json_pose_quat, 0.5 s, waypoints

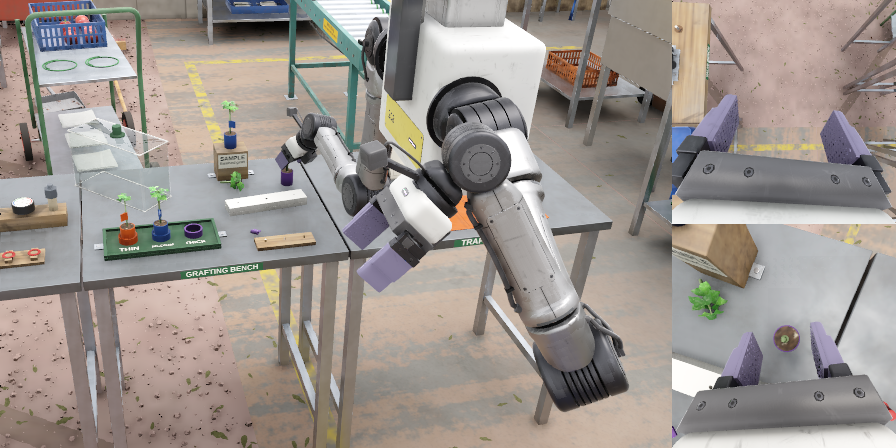R 160 -691 83, 35 -54 -77, -84 -54 0, 56. L 301 482 528, 70 -1 -71, -9 -99 -7, 94. Camera 547 1211 1020, -23 -83 -51, -97 24 5
{"right": {"position": [0.160, -0.691, 0.083], "rotation": [0.164, 0.824, -0.452, 0.299], "gripper": 0.056}, "left": {"position": [0.301, 0.482, 0.528], "rotation": [0.016, -0.924, 0.057, -0.379], "gripper": 0.094}}

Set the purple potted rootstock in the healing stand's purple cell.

{"right": {"position": [0.169, -0.704, 0.042]}, "left": {"position": [0.301, 0.482, 0.527]}}
